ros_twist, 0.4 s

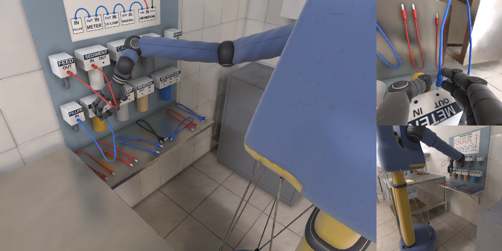R 854 264 988, 17 45 -88, -9 89 44, 7, tips 0 -16 177, 15 12 178, -15 15 178. Base. Camera -124 678 1644, 58 -58 -57, -69 -73 4

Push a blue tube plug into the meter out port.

twist: {linear: {x: 0.003, y: 0.000, z: 0.001}, angular: {x: 0.00, y: 0.00, z: 0.00}}
gripper: {position: 0.000}
thumb: {thumb_x: 0.000, thumb_y: 0.000, thumb_z: 0.000}
index: {index_x: 0.000, index_y: 0.000, index_z: 0.000}
middle: {middle_x: 0.000, middle_y: 0.000, middle_z: 0.000}
cmd_vel: {linear: {x: 0.000, y: 0.000}, angular: {z: 0.000}}
